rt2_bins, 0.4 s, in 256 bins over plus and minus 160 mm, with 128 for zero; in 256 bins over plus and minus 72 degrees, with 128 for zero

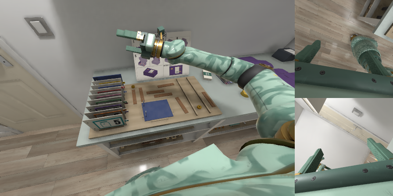R 589 -96 334, 53 84 11, 61 -30 -74, 110. L 368 435 264, 0 0 -100, 0 -100 0, 110. Base. Head -21 51. Camera 154 -27 504, 58 -22 -78, -36 -93 0

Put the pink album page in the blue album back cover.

0 95 139 81 87 100 155 0 128 128 128 128 128 128 0 128 128 128 128 128
